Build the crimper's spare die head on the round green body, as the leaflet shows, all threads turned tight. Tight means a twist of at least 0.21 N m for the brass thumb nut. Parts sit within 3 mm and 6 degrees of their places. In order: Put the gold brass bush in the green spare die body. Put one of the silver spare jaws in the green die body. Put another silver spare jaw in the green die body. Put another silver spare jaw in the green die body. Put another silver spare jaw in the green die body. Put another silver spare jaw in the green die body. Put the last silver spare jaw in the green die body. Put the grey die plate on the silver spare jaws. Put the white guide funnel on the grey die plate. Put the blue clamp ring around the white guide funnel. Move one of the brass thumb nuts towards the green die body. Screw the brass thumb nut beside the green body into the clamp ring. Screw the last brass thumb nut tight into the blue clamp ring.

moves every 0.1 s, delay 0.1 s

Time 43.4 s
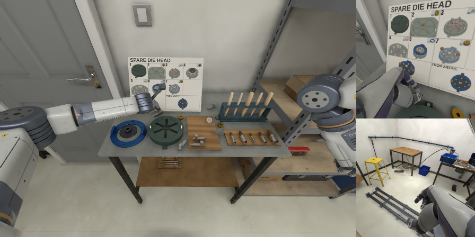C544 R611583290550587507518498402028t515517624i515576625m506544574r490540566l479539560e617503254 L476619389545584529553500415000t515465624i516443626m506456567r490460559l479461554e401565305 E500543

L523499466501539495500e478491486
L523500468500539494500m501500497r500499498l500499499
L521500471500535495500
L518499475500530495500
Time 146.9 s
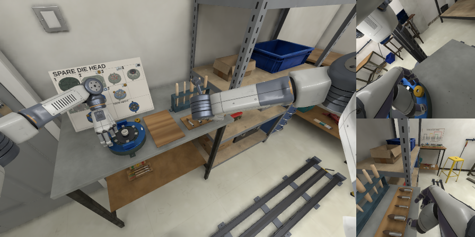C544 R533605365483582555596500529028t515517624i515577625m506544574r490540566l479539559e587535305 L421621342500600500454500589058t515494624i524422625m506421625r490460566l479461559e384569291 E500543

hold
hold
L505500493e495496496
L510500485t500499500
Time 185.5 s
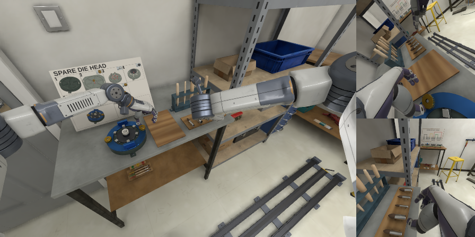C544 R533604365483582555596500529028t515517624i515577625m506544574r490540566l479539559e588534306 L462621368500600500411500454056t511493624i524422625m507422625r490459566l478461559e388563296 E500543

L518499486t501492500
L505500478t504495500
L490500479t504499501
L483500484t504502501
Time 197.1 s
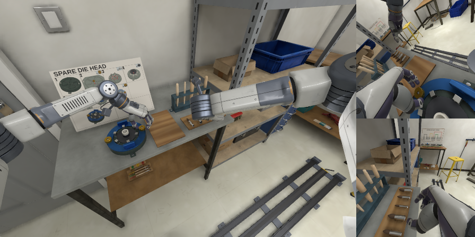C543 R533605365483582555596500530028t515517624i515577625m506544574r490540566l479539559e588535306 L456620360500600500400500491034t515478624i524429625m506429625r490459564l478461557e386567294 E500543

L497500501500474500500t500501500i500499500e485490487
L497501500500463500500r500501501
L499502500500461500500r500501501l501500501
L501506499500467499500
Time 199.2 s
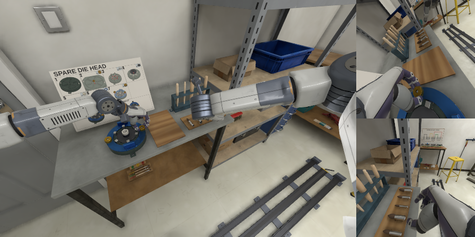C543 R533605365483582555596500530028t515517624i515577625m506544574r490540566l479539559e587535306 L455622360500600500427500432021t515473624i523437625m506437625r490460561l479461555e379562288 E500543

L500500499500523500500
L501500499500535500500t504470488r500499498l500499498
L501500498500532500500e510516508
L502500497500518500500t498470489i499518494m500515493r500499498
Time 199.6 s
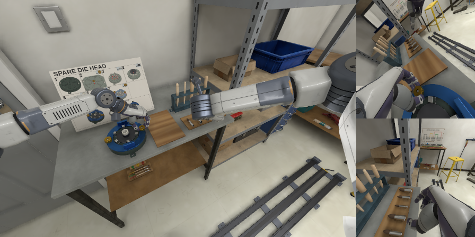C544 R533605365483582555596500530028t515517624i515577625m506544574r490540566l479539559e588535306 L455622360500600500409500458020t521473624i522436625m505439625r490460558l479460552e381564289 E500543

Lt494471489m500513494r499499498l500499499
L502500496499502500500t492471489
hold
Lt491471489r500498499l500499499
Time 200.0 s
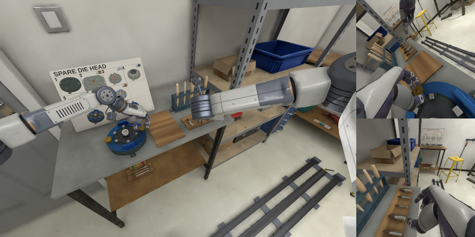C544 R533605365483582555596500530028t515517624i515577625m506544574r490540566l479539559e588535306 L455622360500600500406500467019t523472624i525436625m504440625r490459556l478459551e382567290 E500543

L502500496500502500500
L502500496500508500500t490471489l500499500
L502500496499513500500
L502500496499511500500t489471488m501513493
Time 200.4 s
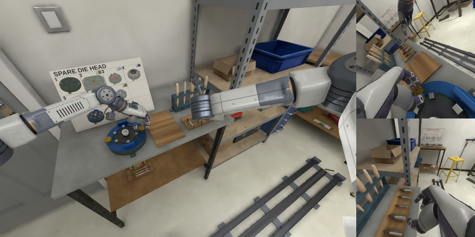C544 R533605365483582555596500530028t515517624i515577625m506544574r490540566l479539559e588535306 L455622360500600501404501472019t522472624i525436625m504440625r490457556l478458551e383568290 E500543

hold
hold
Lt488471488
hold
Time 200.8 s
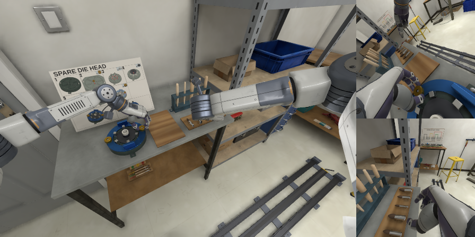C544 R533605365483582555596500530028t515517624i515577625m506544574r490540566l479539559e588535306 L455622360501600501403501478019t521472624i525436625m504440625r490457556l478458551e384568291 E500543

L502500498
L503500500t488471488
L503500501t495485496i498509497m501507497
Lt500499500i500499500m500500501
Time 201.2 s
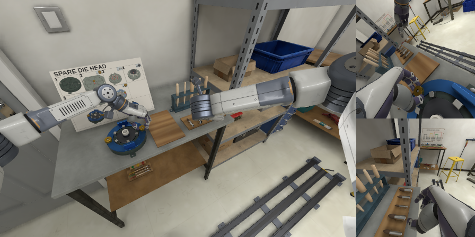C543 R533605365483582555596500530028t515517624i515577625m506544574r490540566l479539559e588535306 L456622361500600500402501478020t519473624i525436625m504440625r490457556l478458551e384569292 E500543

Lt500501500i500497500m500497500
Lt500503499i500495500m499495500
Lt497505500i500493500m500490500r500501502l500501501
Lt495504500m501491500r500504503l501502505
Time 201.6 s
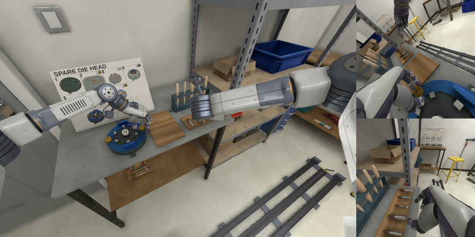C543 R533605365483582555596500530028t515517624i515577625m506544574r490540566l479539559e588535306 L456622361501600500402501479028t521477624i524433625m504436625r490457556l478458551e385569293 E500543

Lt494502500i500497500m502494500r500501505l500501503
Lt496500500i499500500m502498500r500501503l501502505
L500497500t498498500r500499505l501501504
L500492500l501501504
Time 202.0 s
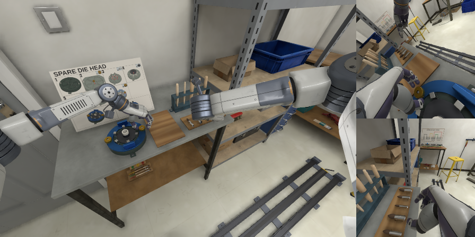C543 R533605365483582555596500530028t515517624i515577625m506544574r490540566l479539559e588535306 L456622361500600500402500479036t515480624i524429625m506429625r490459561l478460556e385569293 E500543

L499491499500495500500t500499500i500499500m500499500r500499503l500500502
L498495498500486500500r500500502l500500502
L498499498500478500500
L499500499500473500500
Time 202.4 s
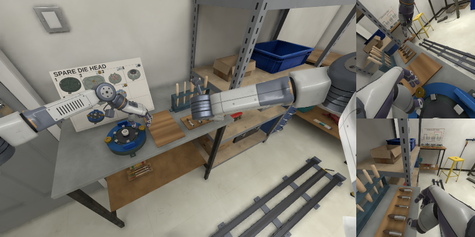C543 R533605365483582555596500530028t515517624i515577625m506544574r490540566l479539559e587535306 L456620360500600500405500468035t515479624i524428625m506428625r490459565l478461559e383567291 E500543

L500502500500473500500r500501501
L500507500500474500500e493491494
L500508500500480500500t500497500i500502500m500501500l500500499e496493497
L500505500500489500500t501493499i500504499m500503499r500500497l501500497e498498498
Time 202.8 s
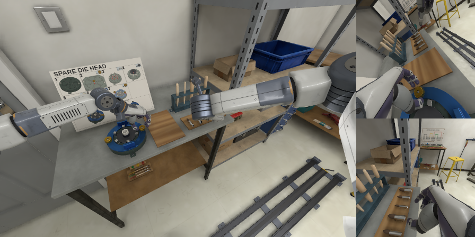C543 R533604365483582555596500530028t515517624i515577625m506544574r490540566l479539559e588534306 L455621360500600500423500436035t515478624i524428625m506428625r490460566l479461560e379564288 E500543

L500502500500496500500t500495500i500505500m501505500r500500501l501500500
Lt500499500i500505500r500500501l500500501
Lt500502501m500504501
Lt500502500i500505500m500504500
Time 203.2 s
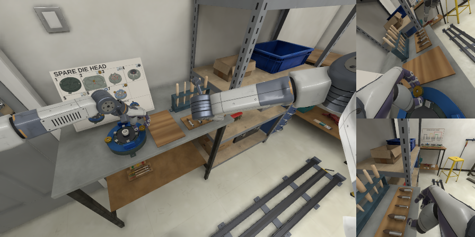C543 R533605365483582555596500530028t515517624i515577625m506544574r490540566l479539559e588535306 L455622360500600500427500432027t515475624i524433625m507433625r490460566l479461559e379564288 E500543

Li500505500m500505500
Li500503500m500505500
Lt500494499i499503499m500502499
Lt502481495i499508497m499507496r500500498l501500498
Lt503470491i498514495m499512494r500500497
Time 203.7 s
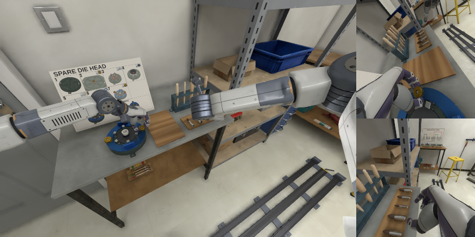C543 R533605365483582555596500530028t515517624i515577625m506544574r490540566l479539559e587535306 L456622360500600500427500432025t515476624i524436626m506436625r490460566l478461560e379564287 E500543

Lt503468488i498516494m499515493l501500497
Lt503469489i497517494r500500497l501500497
Lm500515493r500500497
Lt505470489r500500497l501500498
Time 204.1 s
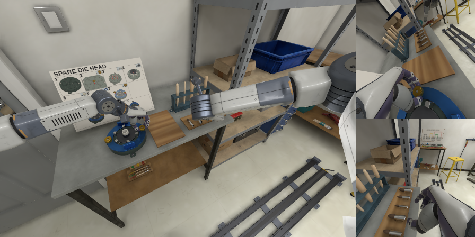C543 R533605365483582555596500530028t515517624i515577625m506544574r490540566l479539559e587535306 L455622360500600500427500432021t514473624i524437625m506436625r490460562l479461556e379564287 E500543

Lr500500497l500500498
L500499500500509500500t504477493i498513496m499512496l500500498
L500499499500524500500t503479493i498512496m499511496r500499497l500500498
L501500498500536500500l500499498
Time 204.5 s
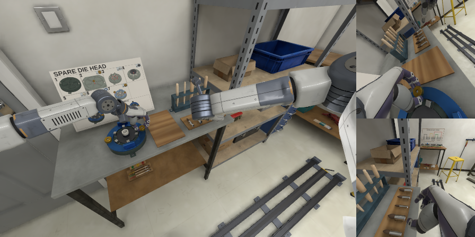C543 R533605365483582555596500530028t515517624i515577625m506544574r490540566l479539559e587535306 L455622360500600500422500438022t516473624i525437625m507437625r491460559l479461554e379564288 E500543

L501500498500531500500
L502499497500518499500t498476492i497515495m500511495r499499498
Lt495473491i497516495m500511495l500499499
Lt494470489i497518493m500512494r499499499
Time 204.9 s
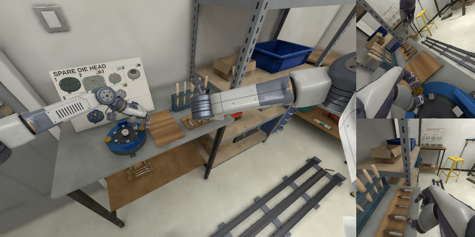C544 R533605365483582555596500529028t515517624i515577625m506544574r490540566l479539559e588535305 L455622360501600501406501467020t522473624i524436625m506438625r490459557l479460552e382567290 E500543

Lr500498499l500499499
L502499497499502501500t493471489m500513494
L502499496499508501500
L502499496499513500500
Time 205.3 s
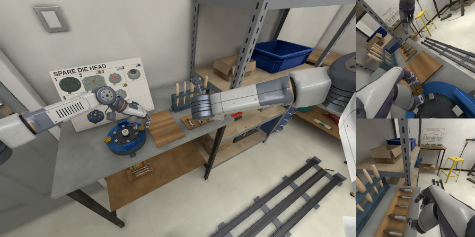C544 R533605365483582555596500530028t515517624i515577625m506544574r490540566l479539559e588535306 L455622360500600500405500468020t521472624i524436625m505438625r490457556l478459551e382567290 E500543

L501500496500511500500t491471488
hold
hold
Lt489471488m501511494
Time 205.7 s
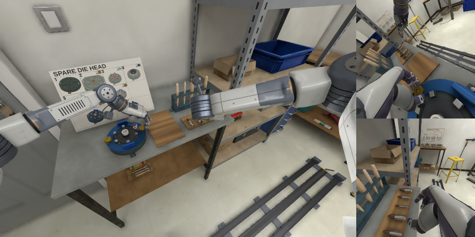C544 R533605365483582555596500530028t515517624i515577625m506544574r490540566l479539559e588535306 L455622360500600501402501478020t522472624i524436625m505439625r490457556l478459551e384568291 E500543

hold
L502499496499506500500
L502499495499512500500t488471488
L502499495499513500500
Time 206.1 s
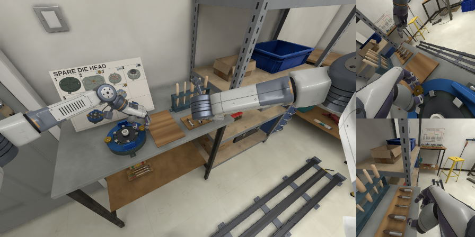C544 R533605365483582555596500530028t515517624i515577625m506544574r490540566l479539559e588535306 L455622360500600501402501481020t520472624i524436625m505439625r490457556l478459551e384568292 E500543

hold
L502499495499504501500t487471488
hold
hold
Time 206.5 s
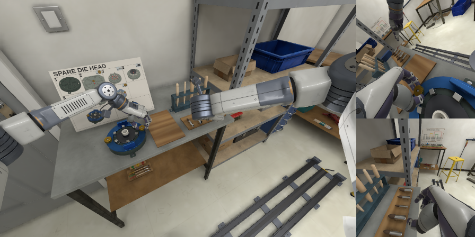C544 R533605365483582555596500530028t515517624i515577625m506544574r490540566l479539559e588535305 L455622360500600501401500489020t520472624i524435625m505439625r490457556l478459551e386569293 E500543

L503499497
L503500499t494478492i498514495m500509496
L503499498t507494499i499505499m500502499
Lt516511504i500496501m499495502
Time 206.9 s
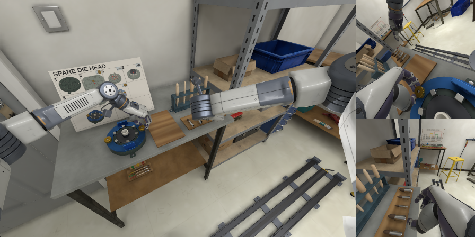C544 R533605365483582555596500530028t515517624i515577625m506544574r490540566l479539559e587535305 L456622361500600501400500490007t501463620i524438625m506443623r490457556l478459551e386569294 E500543

Lt515512504i500494501m499492502
L500500496t514511503i500492500m499491501
Lt510507501i500493500m500491501r500502504l500500503
Li500496500m501493501r500501504l500501503
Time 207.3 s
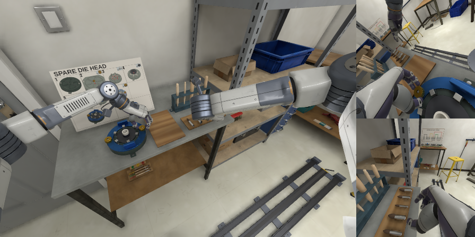C543 R533605365483582555596500530028t515517624i515577625m506544574r490540566l479539559e588535306 L456622361500600500400500491029t515477624i524431625m505434625r490457556l478459551e387569294 E500543

Lr500502507l501502506
L499499501t498499500r500500504l500501504
L499495500t497498500r500500504l500500503
L499490500500498500500i500499500m501499500r500500502l500500502
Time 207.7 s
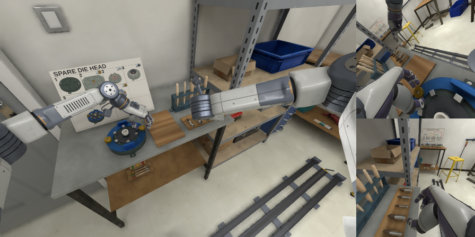C544 R533605365483582555596500530028t515517624i515577625m506544574r490540566l479539559e588535306 L456622360500600500400500491036t517480624i524429625m506429626r490459563l478460557e387569294 E500543

L499492499500490500500r500500502
L498497499500480500500t499500500
L498501498500469500500r500501501l500500501
L499501499500461500500r500501501
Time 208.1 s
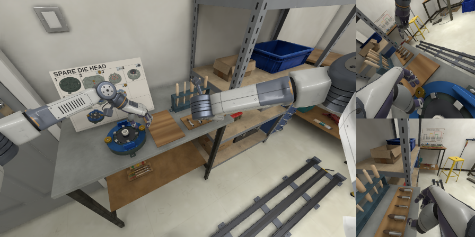C544 R533605365483582555596500530028t515517624i515577625m506544574r490540566l479539559e587535306 L455619360500600500404500473035t515479624i524428625m507428626r490459565l478460558e384568292 E500543

L500504499500463499500e487489488
L501508500500471499500i500501500m500501500r500500501l501501501
L500507500500483500500t500499500
L500504501t500496500i500505500m500506500
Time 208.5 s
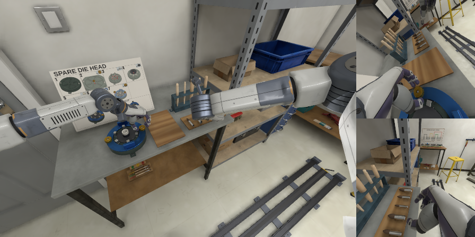C543 R533604365483582555596500530028t515517624i515577625m506544574r490540566l479539559e587535306 L455621360500600500425500434035t515479624i524428625m507428626r490460566l479461559e379564288 E500543

Li500505500
Lt500496500i500505500m500506500
Lt500501500i500506500m500506500
Li500505500m500506500
